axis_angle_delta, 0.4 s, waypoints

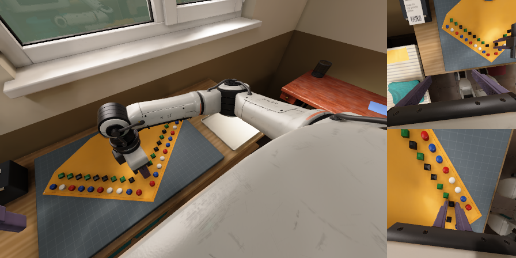R 417 -45 832, 0 0 -100, -100 0 0, 22. L 340 230 1041, 0 0 -100, 0 -100 0, 128. Base. Camera 132 -47 1323, 52 -39 -76, -60 -80 0

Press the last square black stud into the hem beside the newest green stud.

right position: -0.2 -0.3 2.9; gripper: 5.0
left position: 0.0 0.0 0.0
base: 0.0 0.0 0.0
